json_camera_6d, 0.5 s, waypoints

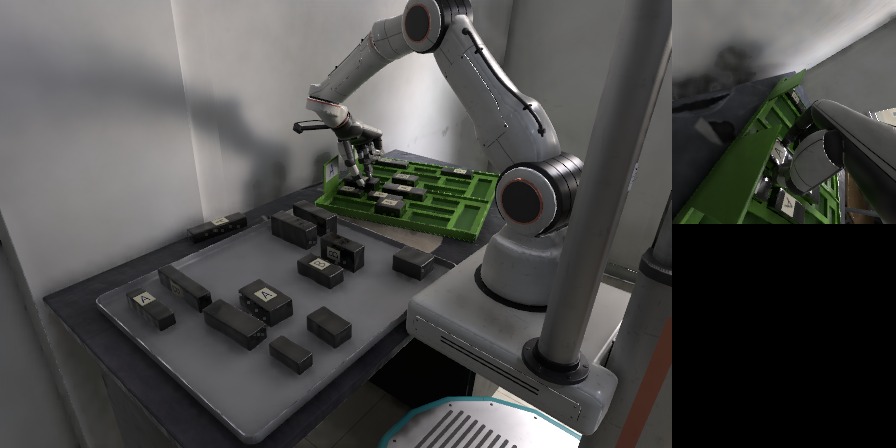R 85 -136 1389, 30 90 31, 42 -42 80, 22, tips 21 37 176, 22 96 177, 9 64 89, -14 61 79, -31 59 72. Camera 573, 0 -89 -46
{"arm": {"position": [0.085, -0.136, 1.389], "rotation": [-0.854, 0.107, 0.508, 0.425, -0.419, 0.802], "gripper": 0.022, "thumb": [0.021, 0.037, 0.176], "index": [0.022, 0.096, 0.177], "middle": [0.009, 0.064, 0.089], "ring": [-0.014, 0.061, 0.079], "little": [-0.031, 0.059, 0.072]}}

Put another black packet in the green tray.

{"arm": {"position": [0.086, -0.135, 1.391], "rotation": [-0.855, 0.106, 0.508, 0.425, -0.419, 0.802], "gripper": 0.007, "thumb": [0.022, 0.055, 0.171], "index": [0.024, 0.078, 0.172], "middle": [0.009, 0.064, 0.089], "ring": [-0.014, 0.062, 0.079], "little": [-0.031, 0.059, 0.072]}}
